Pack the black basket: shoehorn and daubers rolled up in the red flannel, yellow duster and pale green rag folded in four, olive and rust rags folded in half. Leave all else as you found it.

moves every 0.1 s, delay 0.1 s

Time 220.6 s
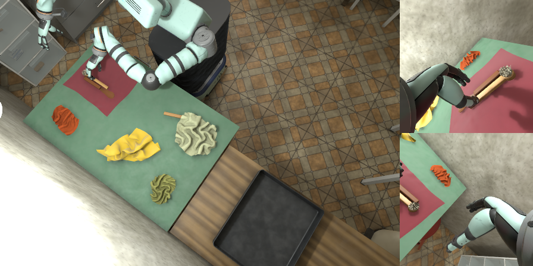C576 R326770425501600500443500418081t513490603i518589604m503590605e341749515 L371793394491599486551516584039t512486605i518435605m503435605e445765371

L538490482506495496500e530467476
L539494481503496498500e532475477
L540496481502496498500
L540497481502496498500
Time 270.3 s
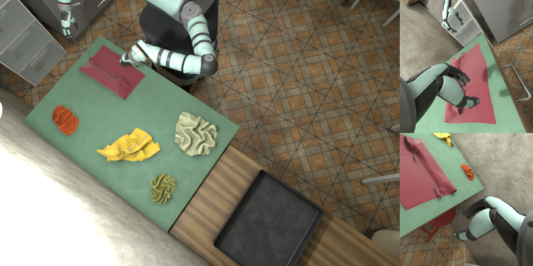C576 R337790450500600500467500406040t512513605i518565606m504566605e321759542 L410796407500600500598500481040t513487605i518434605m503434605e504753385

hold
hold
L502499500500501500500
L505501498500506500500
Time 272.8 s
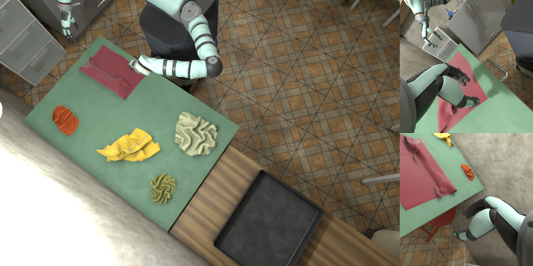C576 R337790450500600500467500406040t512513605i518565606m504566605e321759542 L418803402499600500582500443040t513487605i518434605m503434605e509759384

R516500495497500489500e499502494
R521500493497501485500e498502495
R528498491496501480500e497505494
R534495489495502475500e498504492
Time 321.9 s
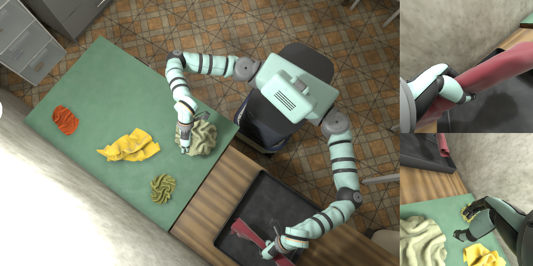C576 R482772302500600500483500402040t513513604i518566605m504566605e470757391 L555790199487599509557500582002t511475604i515459605m503462603e640767246

L499518500
L500514500
L500507500
hold
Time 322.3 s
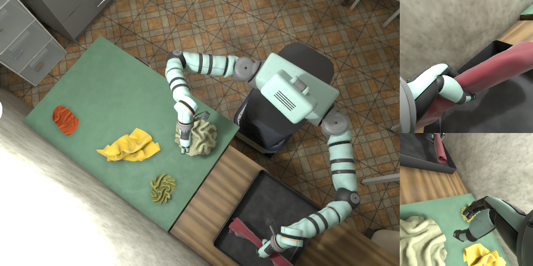C576 R482772302500600500483500402040t513513604i518566605m504566605e470757391 L555798198487599509557500582002t511475604i515459605m503462603e640770246

hold
hold
hold
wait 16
L502502503504500497500
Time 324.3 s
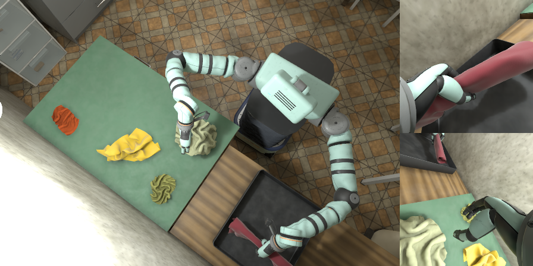C576 R482772302500600500483500402040t513513604i518566605m504566605e470757391 L554799198487599509557500582002t511475604i515459605m503462603e640770246

L503506504509499494500
L503508503511499492500
L503508503511499492500
L502508503510499492500
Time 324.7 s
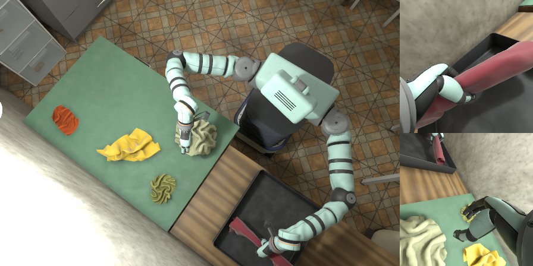C576 R482772302500600500483500402040t513513604i518566605m504566605e470757391 L556802200496597522556484581002t511475604i515459605m503462603e633769246

L502509502510499492500
L501509501507500493500
L500509500504500495500
L499508499503500496500
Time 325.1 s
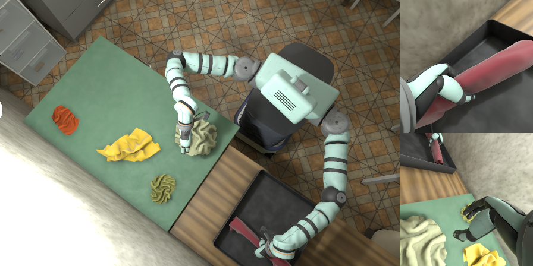C576 R482772302500600500483500402040t513513604i518566605m504566605e470757391 L556807200507594534553467579002t511475604i515459605m503462603e624770247

L498507497502500496500
L496506496501501496500
L495505495501501497500
L495504493501500498500
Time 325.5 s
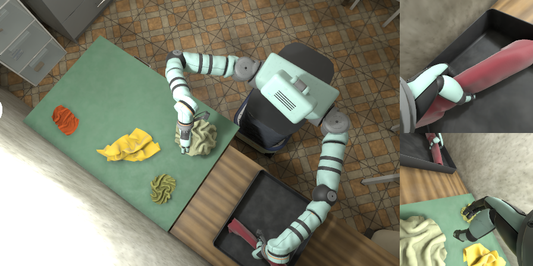C576 R482772302500600500483500402040t513513604i518566605m504566605e470757391 L554811198512592538551461577002t511475604i515459605m503462603e613770251

L497503496500500498500
L500501501e468495517
hold
hold
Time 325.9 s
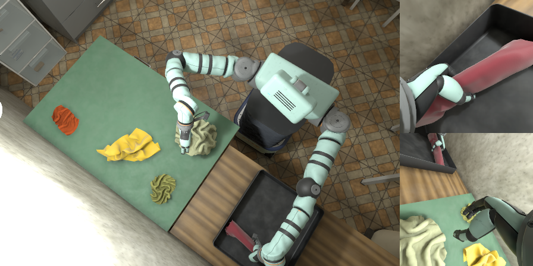C576 R482772302500600500483500402040t513513604i518566605m504566605e470757391 L553812195514591539550459576002t511475604i515459605m503462603e601767257

hold
hold
hold
hold
hold
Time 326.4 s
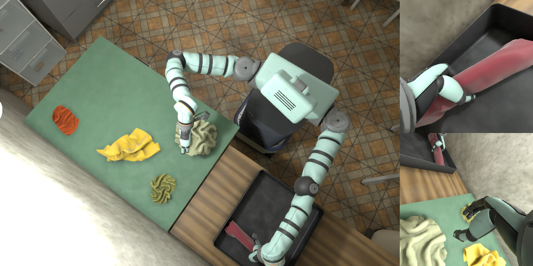C576 R482772302500600500483500402040t513513604i518566605m504566605e470757391 L553812195514591538550460577002t511475604i515459605m503462603e601767257

hold
hold
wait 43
L504498505
hold
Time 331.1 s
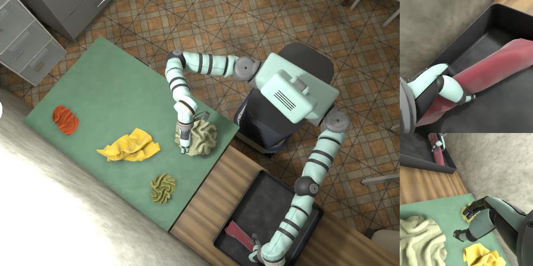C576 R482772302500600500483500402040t513513604i518566605m504566605e470757391 L553812195515591539550460576002t511475604i515459605m503462603e601767257

Le496501502
hold
hold
L503499504500500500500
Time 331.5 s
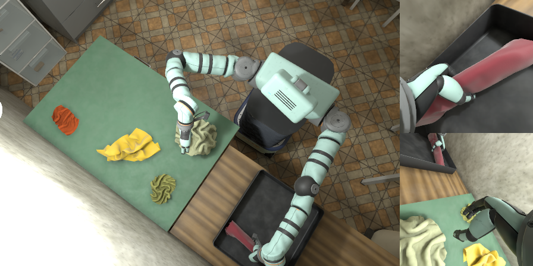C576 R482772302500600500483500402040t513513604i518566605m504566605e470757391 L553812195514591539550460576002t511475604i515459605m503462603e600767257

hold
hold
hold
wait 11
L504498505e504505497
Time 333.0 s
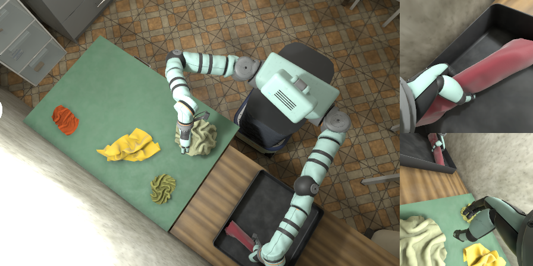C576 R482772302500600500483500402040t513513604i518566605m504566605e470757391 L553812195514591539550460576002t511475604i515459605m503462603e600767257

hold
L503499504500499502500
L502499502500499505500
L503498501499499508500
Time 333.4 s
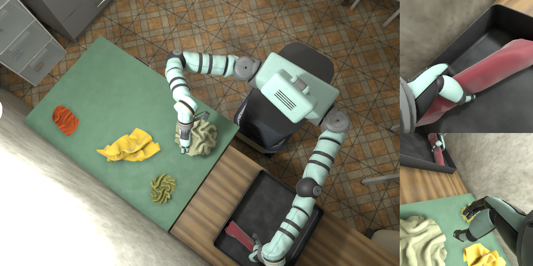C576 R482772302500600500483500402040t513513604i518566605m504566605e470757391 L552812195511592539551461577002t511475604i515459605m503462603e605769255

L503498502499498509500
L503499501499498509500
L501499500499498508500
L500498499499498506500
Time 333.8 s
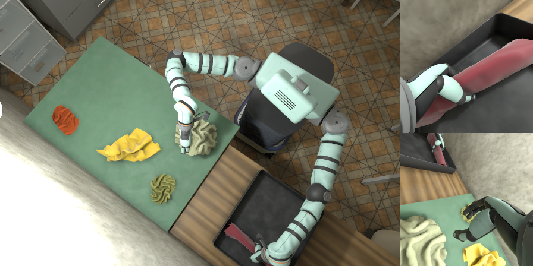C576 R482772302500600500483500402040t513513604i518566605m504566605e470757391 L552813194499593537553469579002t511475604i515459605m503462603e616776250

L499497498498498505500
L499498498497497504500
L499499498497497503500
L499498498498498502500
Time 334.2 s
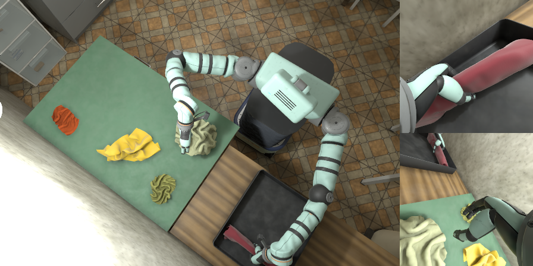C576 R482772302500600500483500402040t513513604i518566605m504566605e470757391 L551813192492594533552475582002t511475604i515459605m503462603e618777249

hold
hold
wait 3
L502498503
hold
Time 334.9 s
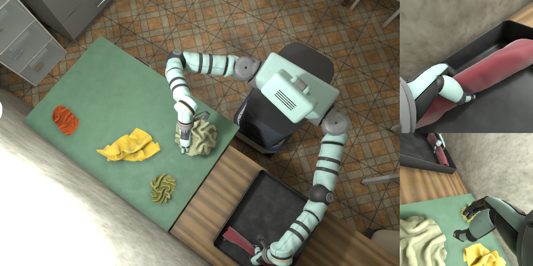C576 R482772302500600500483500402040t513513604i518566605m504566605e470757391 L550813192491594533551476583002t511475604i515459605m503462603e619777249

hold
hold
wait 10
L501498502498499500500i502511495
L501497502496499500500t502495499i503502500m500489503
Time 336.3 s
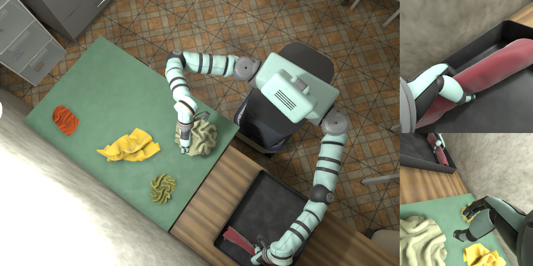C576 R482772302500600500483500402040t513513604i518566605m504566605e470757391 L550813192491594532551476583002t511475604i515459605m503462603e619778249

L501497502496500500500t502511501i503484503m499473504
L501497501496500500500t502521500i501465502m500465502
L500497501496499500500t502523499i501467500m501475499
L501498501497499500500t500515499i501477498m501485498e501499500
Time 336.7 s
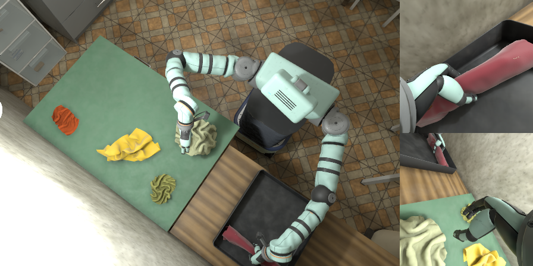C576 R482772302500600500483500402040t513513604i518566605m504566605e470757391 L550812192491596526550482585038t512489605i517440609m503435607e622779249

L501499501497499500500t500506499i501489497m501489498e501499500
L501498500496499500500i501495498m500492499
L500498501496500500500
L500498501496500500500m500500501
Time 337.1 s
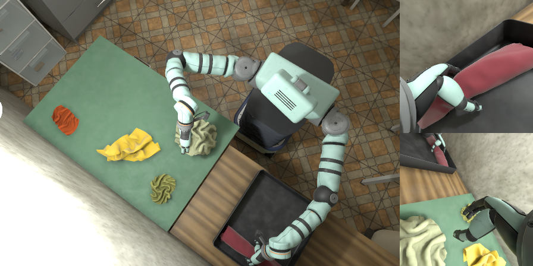C576 R482772302500600500483500402040t513513604i518566605m504566605e470757391 L550812191491597521549486586063t513498604i518424605m504421605e624778248

L501498501496499500500m500502501
L501498501497499500500
L501498501497500500500
L500497501497500500500m500501500
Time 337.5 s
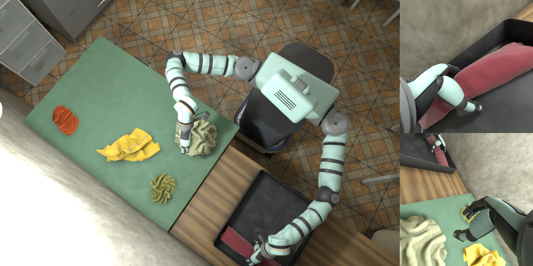C576 R482772302500600500483500402040t513513604i518566605m504566605e470757391 L550812191491598515548491587063t513498604i518423605m504423605e625779248

hold
L500498501499500500500
hold
hold
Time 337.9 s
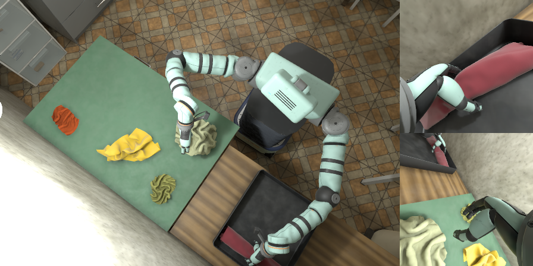C576 R482772302500600500483500402040t513513604i518566605m504566605e470757391 L549812191492599513548493587063t513499604i518423605m504423605e625779248

hold
hold
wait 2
L501498501
hold
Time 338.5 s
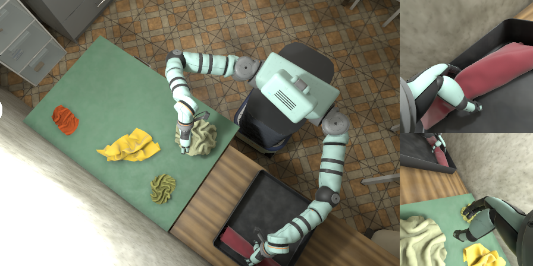C576 R482772302500600500483500402040t513513604i518566605m504566605e470757391 L549812191492599513548493587063t513499604i518423605m504423605e625779248

hold
hold
L500493500499500499500
L499487499498501498500
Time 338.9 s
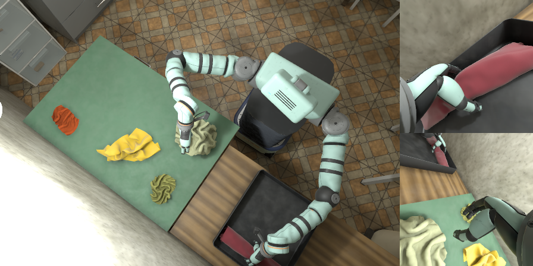C576 R482772302500600500483500402040t513513604i518566605m504566605e470757391 L549811190492599512548493587063t513499604i518423605m504423605e625778248

L500481501497503497500
L501475503496504497500
L502468505494505497500
L504464509493506497500
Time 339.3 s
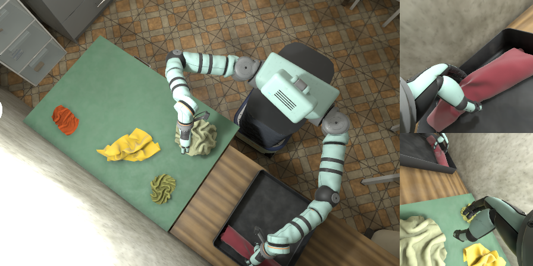C576 R482772302500600500483500402040t513513604i518566605m504566605e470757391 L549801191497600506553496585063t513499604i518423605m504423605e624774248

L507467516494508498500
L510470522496509499500
L513476528499510499500
L514480531500510499500
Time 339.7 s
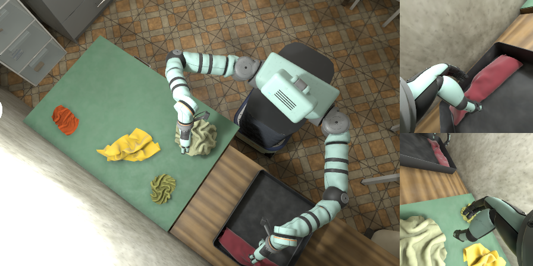C576 R482772302500600500483500402040t513513604i518566605m504566605e470757391 L553789199500600499564501577063t513499604i518423605m504423605e632770247

L514481532501510500500
L515482533501510500500e521492500
L515483534501510500500
L515482534501510500500
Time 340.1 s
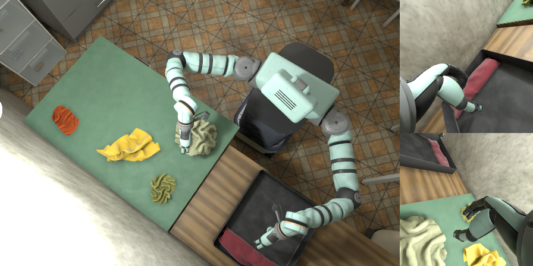C576 R482772302500600500483500402040t513513604i518566605m504566605e470757391 L559781213500600498574501567063t513499604i518423605m504423605e643766247

L514483532502509499500
L513484530502509499500
L512485527501508500500
L511486524501507500500
